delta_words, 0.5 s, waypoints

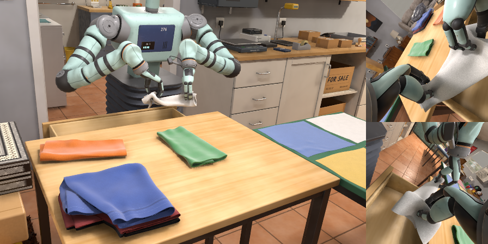R -95 437 1360, 0 100 0, 99 0 13, 7, tips 17 30 104, 17 50 105, 3 49 104. L 42 436 1377, 4 100 6, -12 -5 99, 8, tips 9 -31 103, 18 -51 105, 3 -53 105. Base. Camera 1311, 2 37 93, 100 -6 0

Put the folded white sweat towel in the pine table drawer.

R left 27 down 22 near 14 ccw 16 close 7t498521491i499486495m501496498 L left 39 down 22 away 25 tipaway 2 ccw 16 tipright 1 close 8t506483493i500512495m500507497 B500500500
